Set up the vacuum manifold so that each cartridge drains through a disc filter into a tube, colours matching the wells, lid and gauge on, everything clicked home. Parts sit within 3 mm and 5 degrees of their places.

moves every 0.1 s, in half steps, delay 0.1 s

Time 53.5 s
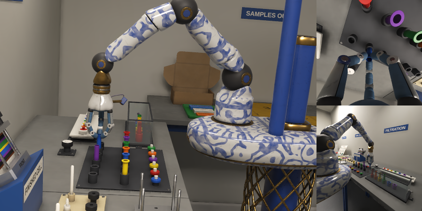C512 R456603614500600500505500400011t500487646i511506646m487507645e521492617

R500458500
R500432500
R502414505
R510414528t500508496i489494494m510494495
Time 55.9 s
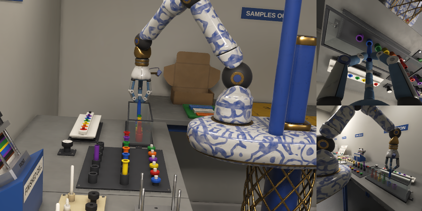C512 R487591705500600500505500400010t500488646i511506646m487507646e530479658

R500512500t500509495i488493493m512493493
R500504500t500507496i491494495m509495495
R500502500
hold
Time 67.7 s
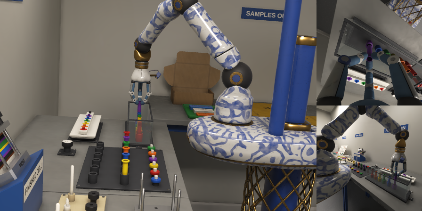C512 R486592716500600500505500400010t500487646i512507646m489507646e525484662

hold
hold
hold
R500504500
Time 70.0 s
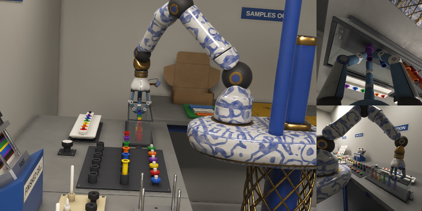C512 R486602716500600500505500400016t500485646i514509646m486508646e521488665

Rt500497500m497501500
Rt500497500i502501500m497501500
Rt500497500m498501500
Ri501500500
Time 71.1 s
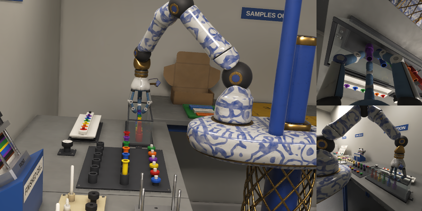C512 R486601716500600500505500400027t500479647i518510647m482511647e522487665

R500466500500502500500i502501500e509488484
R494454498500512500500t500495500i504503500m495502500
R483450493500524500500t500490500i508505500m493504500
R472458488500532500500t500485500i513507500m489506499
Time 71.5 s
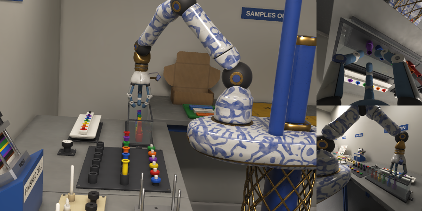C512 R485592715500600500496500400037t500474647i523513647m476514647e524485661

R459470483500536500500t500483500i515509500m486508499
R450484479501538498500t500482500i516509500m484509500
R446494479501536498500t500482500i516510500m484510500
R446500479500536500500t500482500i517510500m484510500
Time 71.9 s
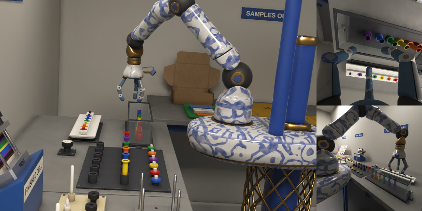C512 R475588711500600500470500405079t500452647i540523647m459523647e520487657

R447502478499536502500t500482499i517510499m484510499
R447506478499536502500t500482499i517509499m484509499
R447510478500536500500t500482500i516509500m484509500e467532480
R448512478500536500500t500485501i515509500m484509500
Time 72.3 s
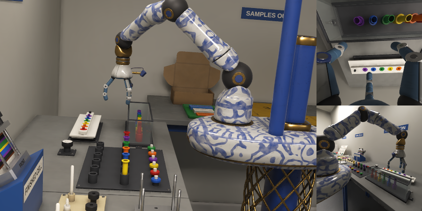C512 R462589706501600500442500418131t500426647i564537647m437537647e513493653

R447512478502536501500
R448512478502536501500t500495500
R448512478499536502500
R447512478499536502500
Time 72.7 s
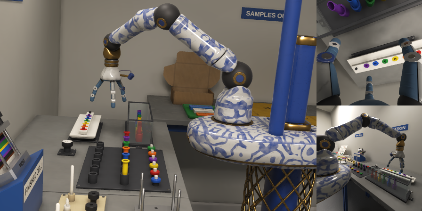C512 R452592701500600500425500434142t500419647i571541647m429541647e507501651

R448512480500536500500
R447512478500536500500
R448512478501536503500
R448514478501536503500
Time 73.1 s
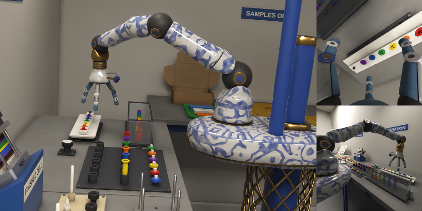C512 R440594696501600500410501457142t500418647i571541647m429541647e502509650

R449518481499536502500
R451524482499536502500
R455530483499536502500
R467536486500532500500
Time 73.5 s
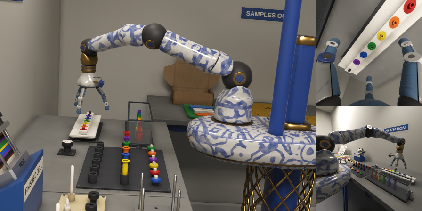C512 R430599692500600500401500483142t500418647i571541647m429541647e498520652

R482542492500524500500e489542500
R493534497499514502500
R498520499
R502508501
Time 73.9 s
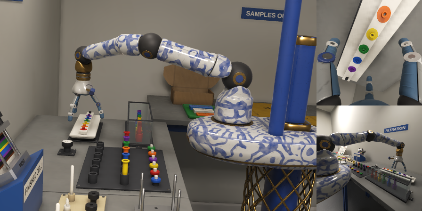C512 R427606691500600500400500495142t500418647i571541647m429541647e496526652

hold
R500500500
hold
hold
R500500500
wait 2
R501504498
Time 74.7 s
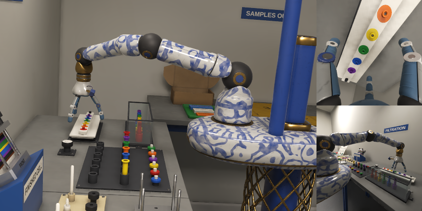C512 R427607691500600500400500495142t500418647i571541647m429541647e496527652

R502508496
R502516496
R501524498
R500526500
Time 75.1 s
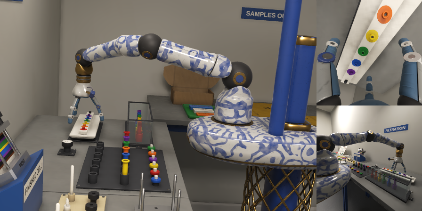C512 R428609691500600500400500495142t500418647i571541647m429541647e495528652

R500522500
R500518500
R500514500
R500510500
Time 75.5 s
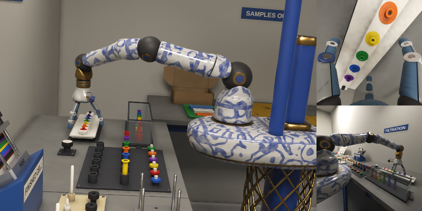C512 R428614691500600500400500495142t500418647i571541647m429541647e495530652

hold
hold
Rt500503500i498498500m503498500
Rt500508500i493496500m508495500
Rt500511500i490494500m510494500
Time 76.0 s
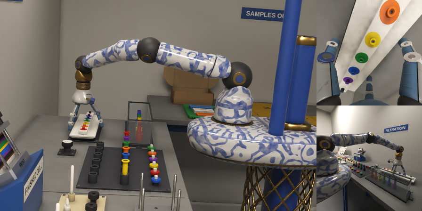C512 R428615691500600500400500495140t500422647i568539647m433539647e495530652

Rt500510499i491495499m509495499
Rt500496500i502501500m510494500
R500498500t500505502i495495502m506495502
Rt500514504i484489504m513489504
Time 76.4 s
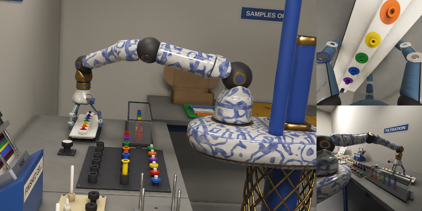C512 R427615691500600500400500495131t500422647i563537647m441536646e495530652

Rt500522504i474484503m522485503
Ri479486502m522485502
Rt500525502i484485500m520484500
Rt500526502i490485499m512484499
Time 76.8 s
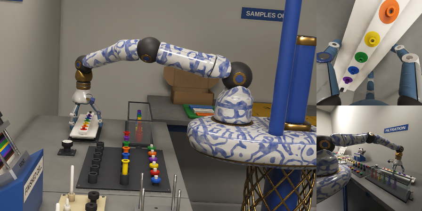C512 R428615691500600500400500495114t500424646i550535649m452534649e495530652

Rt500524502i491484499m510483499
Ri492483500m508481500
R500496500
R502482501i493482500m507480499
R506460500
R523434501i495482500m507480500
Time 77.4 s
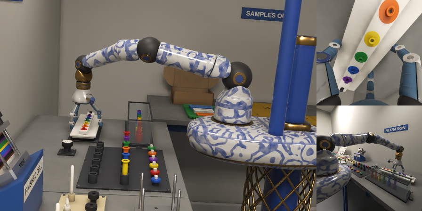C512 R428612691500600500400500495115t500423646i550533649m451533649e495528651

R545416501m506481500e521426465
R568416503501500498500e530414459
R583426504t499526504i496482500m505480499
R591436506
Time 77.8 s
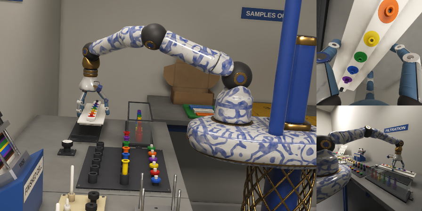C512 R439598691499600500400499495115t500422646i551533649m451533649e502510644

R595442505i498482500m504480499
R598446504
R598448504t500526504i483488500m515488500e555432478
R599452507e556438480
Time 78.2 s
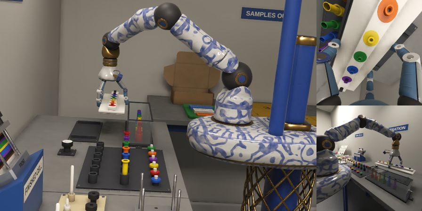C512 R459587692499600500400499495115t500421645i551532649m451532649e514492639

R597460506
R588482507i489486499m512484499
R572504504i493486499m510482499
R542524503
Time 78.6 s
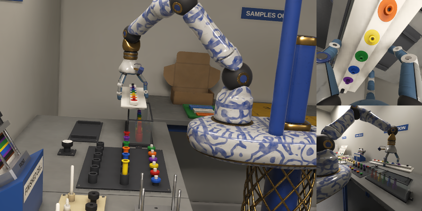C512 R478582694499600500400499495110t500423646i544533649m455534649e524482638

R517534501i494485499m509481499
R504526502
R500510500
Rm508480499
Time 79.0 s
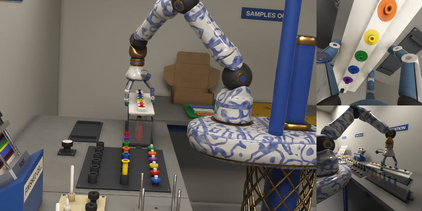C512 R482588694500600500400500495110t500422646i545532649m455533649e523484638

R502498501i495485500
R502498501
hold
hold
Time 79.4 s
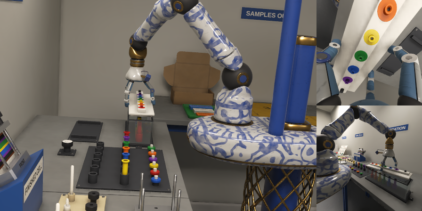C512 R482588694500600500400500495110t500422646i545532649m454533649e523484638

R499500502i496485499m507480499
R499502502501502498500
R499506502
R500510500i497485500m506480499
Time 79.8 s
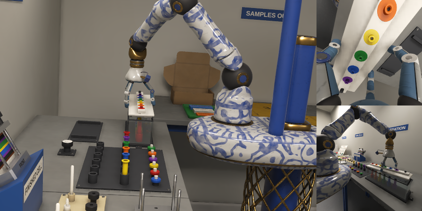C512 R482590694500600500400500495110t500422646i545532649m454533649e522484639

R500512500500500500500t499525504i499485500e490510498
R500512500t499524503i500486500m504481499
R502510501
R502508501t499525504i498485500m505480499
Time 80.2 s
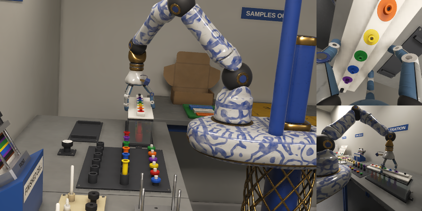C512 R482593694500600500400500496111t500421645i545531649m454532649e520486639

R500508500
R501506498
R500504500t499526504i500485500m505480499
R502504501
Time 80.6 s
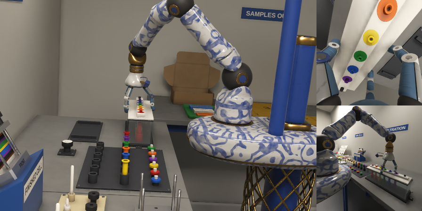C512 R482594694500600499400500495111t500421645i545531649m454532649e519487639

hold
Rt499525504i501485500m504480499
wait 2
R500496500500500500500
Rt499525504i502485500m503481499
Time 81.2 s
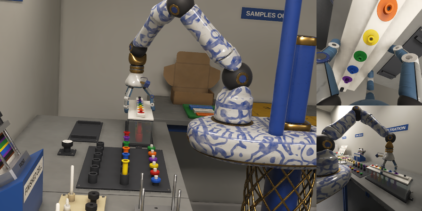C512 R482595694499600499400499495111t500421645i546531649m454532649e519486640

hold
hold
R500496500500500500500
hold
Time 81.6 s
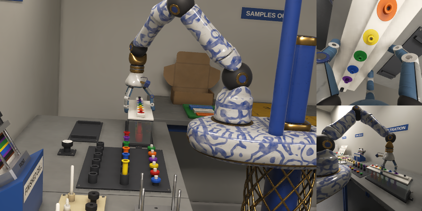C512 R482594694498600498400498496111t500421645i546530649m454532649e520486640

Rt499525504i502485499
Rt499526504
R500500500t499518504i501490500m503488500
R503502499503500497500t500505501i500497500m501496500
R503504499t500499500i501500500m499500500
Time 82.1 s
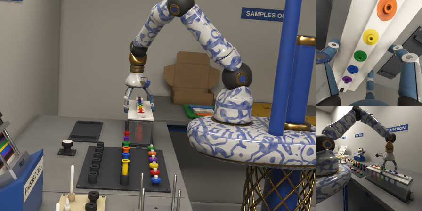C512 R482595694499600499400499496112t500420645i546531649m454532649e519486640

Rt500499500i502500500m498500500
R502502501t500498500i502500501m498500501
Rt500498500i503500501m497500501
R502502501501500498500t500498500i509503500m491503500
Rt500498501i519507498m481506498
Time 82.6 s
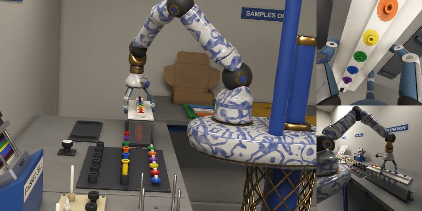C512 R482595694500600500400500496121t500416644i550534649m450535649e519487639

Rt500501501i523508496m477508496
R500498500t500503502i515505497m485504497
Rt500504502i505501499m495501499
Rt500503501i499499500m501499500
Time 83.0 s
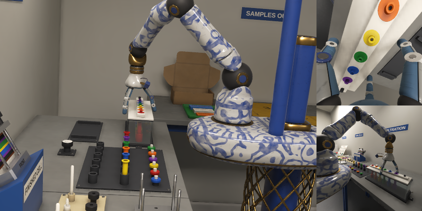C512 R482595694500600500400500496142t500418646i570540646m430541646e519487639

Rm501499500
Ri499500500
Rt500501500
hold
Rt500502500
R500496500
R500480500
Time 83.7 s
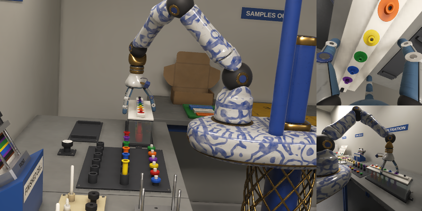C512 R482594694500600500400500496142t500420646i569540647m431540647e519487639

R497460497500498500500
R490442487500494500500t500501501
R481438473500492500500t500504500i497498500m503498500
R464454450500488500500t500509500i492496500m508495500
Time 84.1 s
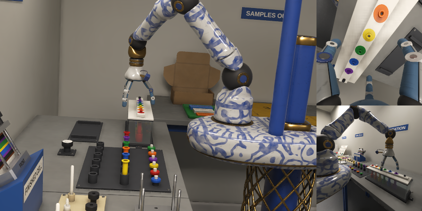C512 R480584691500600500400500492141t500422647i568539647m432540647e525482637

R449478431500486500500t500511500i490494500m510494500e503504462
R442500421501486498500t500509500i490494500m510494500
R443514420500486500500t500506500i491494500m510494500
R442520421500486500500t500505500i490494500m510494500
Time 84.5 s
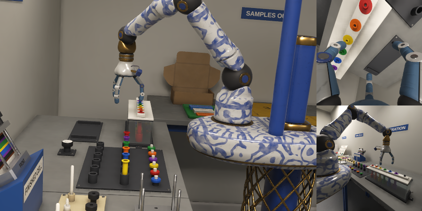C512 R469583676500600501402500482114t500434647i556532647m444532647e524484629

R442524421498486499500t500505500i490494500m510494500
R444528422497486501500t500506500i490495500m510494500
R446528423499484502500t500508500i490494500m510494500
R444528422499484502500t500508500i490494500m510494500e477536467
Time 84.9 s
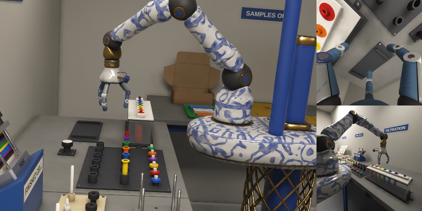C512 R457588659501600500404501471091t500442647i544526647m456525647e519490623

R444528422499486502500t500509500i490494500m510494500
R444528422499486502500t500509500i490494500m510494500
R443528424499486502500t500508500i495497500m505498500
R443528424499486502500t500510500i495497500m505498500
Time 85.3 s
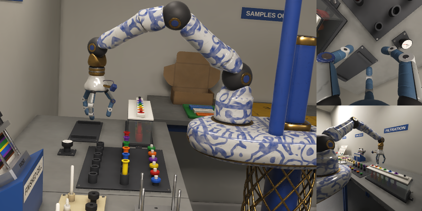C512 R444594642500600501408501461067t500452647i533519647m467519647e514500617

R444528422499486502500t500512500
R446532423499486502500t500503500i494497499m506496499
R448538428497486501500t500508498i487493496m513492496e469564485
R453550437497486501500t500501500i499500500m500499500
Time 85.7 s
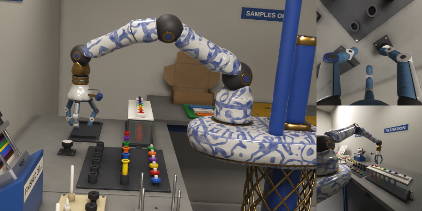C512 R433601625501600500412501452051t500461646i527516646m473516646e507512613

R461560449499486502500t500503500i504502501m496502501
R477556471499490502500
R492546492
R499528502
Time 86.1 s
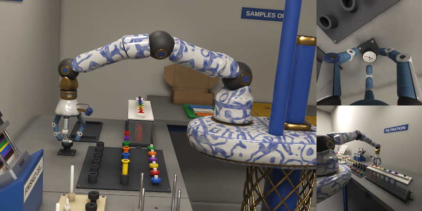C512 R427613618500600500416501446054t500464646i530517647m470517647e503523613

R499512502
R500504500
hold
hold
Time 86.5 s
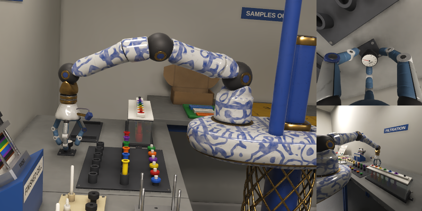C512 R427615618500600500416500446055t500464646i531518647m469517647e503524613

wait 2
R500496500t500503500i497498500m503498500
R500492500t500509500i492495500m508496500
Rt500512500i489494500m511494500
Rt500512500i489494500m511494500
